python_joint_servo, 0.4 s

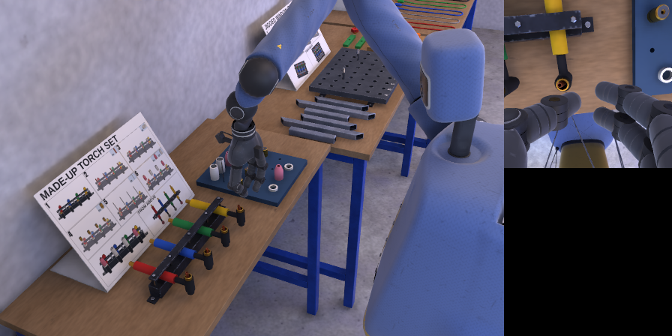R joints 132 19 -109 124 -69 29 -73, 566 3 113, 4 -6 -100, -7 -100 6, 13, tips 0 -19 177, 15 17 178, -15 17 178. Torso joints 507. Base. Camera -80 963 998, 45 -68 -58, -86 -52 -5
arm.servo_j([2.305, 0.336, -1.894, 2.163, -1.205, 0.507, -1.277])
arm.gripper.move(0.013)
arm.move_thumb(0.000, -0.019, 0.177)
arm.move_index(0.015, 0.017, 0.178)
arm.move_middle(-0.015, 0.017, 0.178)
torso.move(0.507)
base.move(0.000, 0.000, 0.000)

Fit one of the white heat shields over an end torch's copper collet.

arm.servo_j([2.284, 0.520, -1.954, 2.238, -1.217, 0.461, -0.975])
arm.gripper.move(0.014)
arm.move_thumb(0.000, -0.019, 0.176)
